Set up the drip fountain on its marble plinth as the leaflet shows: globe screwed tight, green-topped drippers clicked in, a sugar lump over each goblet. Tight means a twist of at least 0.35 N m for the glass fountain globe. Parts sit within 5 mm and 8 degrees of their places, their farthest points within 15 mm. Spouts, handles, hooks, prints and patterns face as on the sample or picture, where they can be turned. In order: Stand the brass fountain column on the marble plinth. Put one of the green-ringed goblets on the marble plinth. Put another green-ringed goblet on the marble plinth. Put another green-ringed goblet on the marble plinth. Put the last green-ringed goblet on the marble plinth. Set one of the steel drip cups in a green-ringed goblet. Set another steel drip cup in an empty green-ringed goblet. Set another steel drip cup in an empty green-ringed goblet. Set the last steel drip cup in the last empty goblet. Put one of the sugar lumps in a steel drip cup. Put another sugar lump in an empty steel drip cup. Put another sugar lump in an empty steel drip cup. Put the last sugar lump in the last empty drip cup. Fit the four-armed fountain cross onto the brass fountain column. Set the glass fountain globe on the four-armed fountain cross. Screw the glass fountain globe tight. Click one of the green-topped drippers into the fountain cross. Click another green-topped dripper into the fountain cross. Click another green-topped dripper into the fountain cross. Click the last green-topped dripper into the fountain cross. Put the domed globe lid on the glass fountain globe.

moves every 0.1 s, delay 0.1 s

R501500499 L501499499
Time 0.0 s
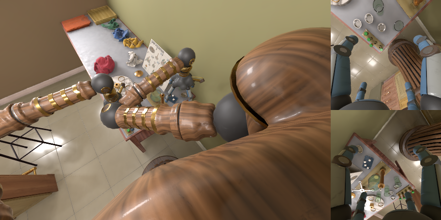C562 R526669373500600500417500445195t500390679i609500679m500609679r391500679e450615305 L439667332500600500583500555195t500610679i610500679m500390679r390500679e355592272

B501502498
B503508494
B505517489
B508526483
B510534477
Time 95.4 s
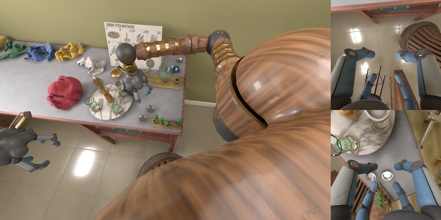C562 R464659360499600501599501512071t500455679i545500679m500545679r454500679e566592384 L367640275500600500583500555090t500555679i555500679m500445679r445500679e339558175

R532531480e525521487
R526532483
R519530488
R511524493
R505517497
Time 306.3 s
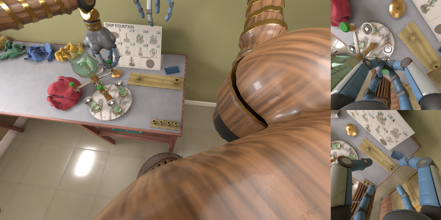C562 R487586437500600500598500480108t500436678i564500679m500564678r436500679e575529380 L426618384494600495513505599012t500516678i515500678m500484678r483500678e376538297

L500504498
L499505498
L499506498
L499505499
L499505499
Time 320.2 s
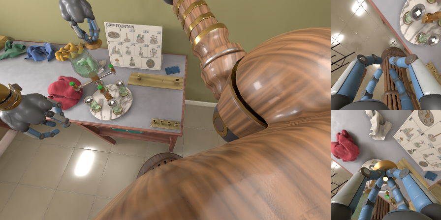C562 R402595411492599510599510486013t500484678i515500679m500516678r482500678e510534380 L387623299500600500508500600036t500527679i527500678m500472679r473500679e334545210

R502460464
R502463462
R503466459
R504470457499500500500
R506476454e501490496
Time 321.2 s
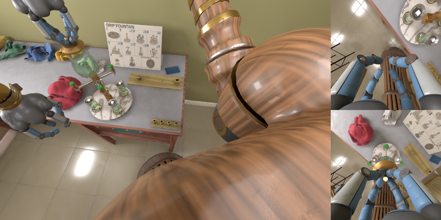C562 R405575369491599510599510486013t500484678i515500679m500516678r482500678e514519377 L387623300500600500508500600036t500527679i527500678m500472679r473500679e334545211

R502509498
R502503499
hold
hold
hold
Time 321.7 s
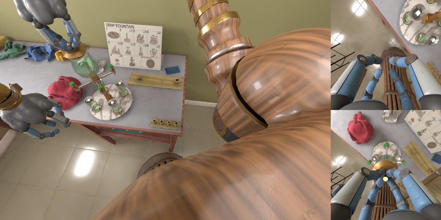C562 R405578368492599509599510486013t500484678i515500679m500516678r482500678e514520377 L388623299500600500508500600036t500527679i527500678m500472679r473500679e334545210

Ri480499488r520501488
hold
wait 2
R502503500499500499500
R502506501499500498500
R502508501
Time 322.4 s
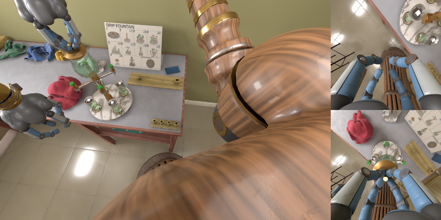C562 R405579369493599508599508486013t500484678i515500679m500516678r482500678e513521378 L387623299500600500508500600036t500527679i527500678m500472679r473500679e334545211

R502508500
R502507500
R502506500
R502504499
hold
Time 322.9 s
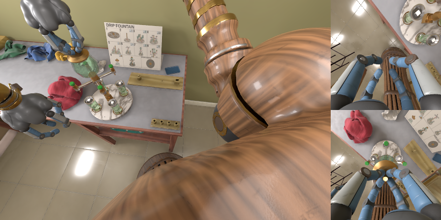C562 R405584369494599508599508486013t500484678i515500679m500516678r482500678e513523378 L388623299500600500508500600036t500527679i527500678m500472679r473500679e334545210

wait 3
R502499500
hold
R502500500
hold
hold
Rt500507497i490499495m500490495r511500495
R502499500t500501500i499500500m500499500r501500500
Rt500499500i501500500m500501500r499500500
Rt500499499i501500499m500502499r499500499
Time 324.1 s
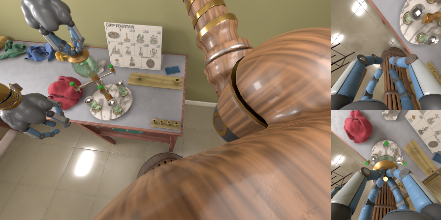C562 R405583369493599508599508486015t500483679i516500679m500517679r481500679e513523378 L387623299500600500508500600036t500527679i527500678m500472679r473500679e334545211

Rt500498499i502500499m500502499r498500499
Rt500497499i502500499m500502499r497500499
Rt500491500i511500500m500509500r491500500
Rm500508500
Ri508500501r495500501
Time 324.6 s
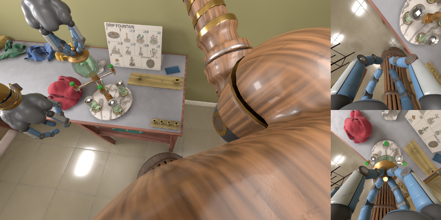C562 R405584369493599508599508486027t500476678i522500678m500523678r475500678e514523378 L388623299500600500508500600036t500527679i527500678m500472679r473500679e334545210

Rt500498501m500503501
R502494500
R502484500
R504474501
R507468504500500499500
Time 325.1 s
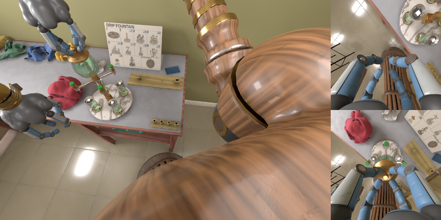C562 R406579369493599508599508486036t500472679i527500679m500528679r472500679e514520377 L388623299500600500508500600036t500527679i527500678m500472679r473500679e334545210

R516471513499500499500
R528479525499500499500
R536489534498500499500
R540496536498500499500
R540501536498500499500
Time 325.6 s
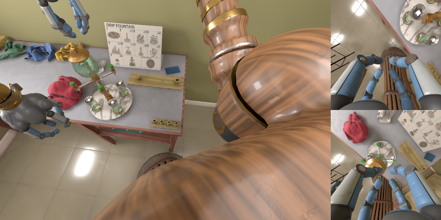C562 R418568381495600506599506486036t500472679i527500679m500528679r472500679e527517379 L388623300500600500508500600036t500527679i527500678m500472679r473500679e334545211

R539504536499500498500
R539506535499500498500
R539508535498500498500
R539511535498500498500
R539514535
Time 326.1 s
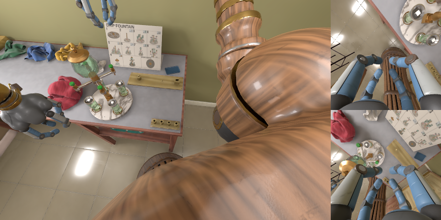C562 R439571401498600502599503486036t500472679i527500679m500528679r472500679e544522383 L387623299500600500508500600036t500527679i527500678m500472679r473500679e334545210

R535518532499500499500
R529523526499500498500
R520524518
R511520508
R504512502500500500500
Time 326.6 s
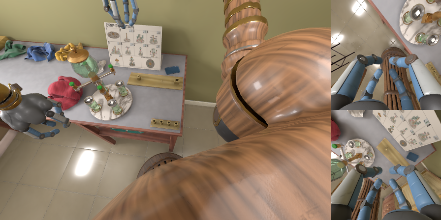C562 R454583415500600500599500486036t500472679i527500679m500528679r472500679e554529384 L387623299500600500508500600036t500527679i527500678m500472679r473500679e333545210

R501505499
hold
hold
hold
hold
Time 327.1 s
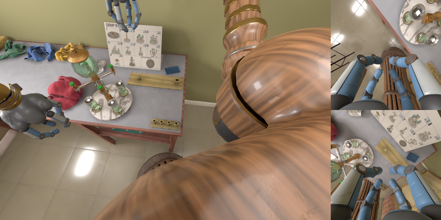C562 R455585415500600500599500486036t500472679i527500679m500528679r472500679e554530385 L387623299500600500508500600036t500527679i527500678m500472679r473500679e333545210

hold
R500499498
hold
hold
hold
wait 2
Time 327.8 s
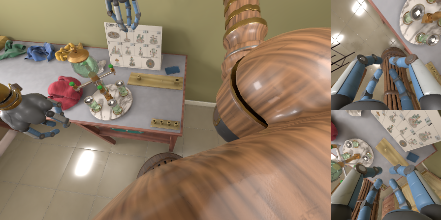C562 R454585415500600500599500486036t500472679i527500679m500528679r472500679e554529385 L387623299500600500508500600036t500527679i527500678m500472679r473500679e333545210

hold
hold
hold
hold
hold
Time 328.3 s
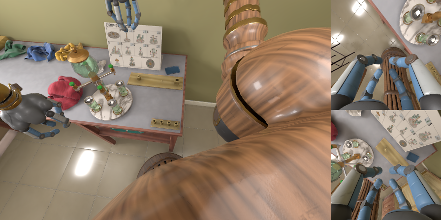C562 R454585415500600500599500486036t500472679i527500679m500528679r472500679e554529385 L387623299500600500508500600036t500527679i527500678m500472679r473500679e333545210

done
